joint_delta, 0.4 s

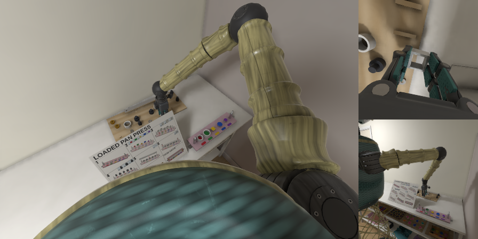R joints 102 25 39 98 -83 -44 -33, 726 -136 63, 1 0 -100, -99 -14 -1, 37. Torso joints 835. Base. Head -20 54. Camera 119 -25 853, 55 -20 -81, -34 -94 0

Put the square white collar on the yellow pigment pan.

R550586450598443513490494 T497 B500500500 E500500
